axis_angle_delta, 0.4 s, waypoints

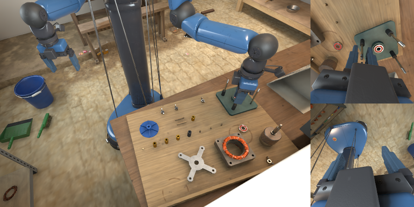R 215 -245 159, 0 0 -100, 0 -100 0, 94. L 386 453 97, 0 1 -100, -95 31 0, 23. Base. Camera 812 155 635, -62 -3 -79, 3 100 -6

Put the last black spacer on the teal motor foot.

right position: 0.0 0.0 0.0
left position: 2.0 -3.8 4.1; rotation: -0.54 0.84 0.00 0.5; gripper: 2.6
base: 0.0 0.0 0.0
